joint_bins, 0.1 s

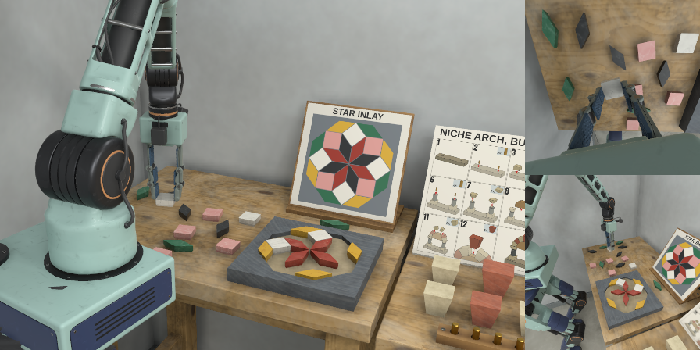R joints -11 33 22 109 -18 41 16, 440 225 90, 0 1 -100, 45 -89 -1, 40. Torso joints 329. Base. Camera -520 -667 652, 78 51 -37, 55 -83 2

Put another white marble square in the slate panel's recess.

139 123 129 136 129 124 114 68 128 128 128 128
